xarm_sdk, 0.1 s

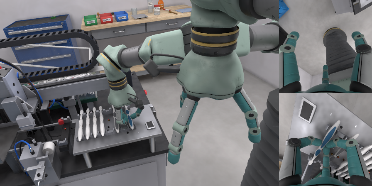R 562 -326 916, -8 -1 -100, 100 0 -8, 8, tips 0 -19 132, 8 6 130, -5 6 131. L 452 -10 1121, 0 0 -100, 0 -100 0, 142, tips 0 82 147, 71 -41 147, -71 -41 147. Camera 600 223 1369, -14 -84 -53, -97 22 -9
right.set_servo_cartesian([561.9, -325.7, 915.6, -175.6, 0.5, 90.2])
right.set_gripper_position(48)
right.move_thumb(0.0, -18.9, 131.5)
right.move_index(7.9, 6.1, 130.4)
right.move_middle(-4.5, 5.5, 131.1)
left.set_servo_cartesian([452.3, -9.9, 1120.8, -179.9, 0.1, 0.0])
left.set_gripper_position(850)
left.move_thumb(0.0, 82.0, 146.6)
left.move_index(71.1, -41.0, 146.5)
left.move_middle(-71.1, -41.1, 146.5)

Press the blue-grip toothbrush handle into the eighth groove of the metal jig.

right.set_servo_cartesian([560.8, -325.5, 910.3, -175.5, 0.5, 90.2])
right.set_gripper_position(0)
right.move_thumb(0.0, -12.3, 128.2)
right.move_index(3.5, 2.0, 126.8)
right.move_middle(0.8, -0.8, 125.8)
left.set_servo_cartesian([452.4, -9.9, 1120.7, -179.9, 0.1, 0.0])
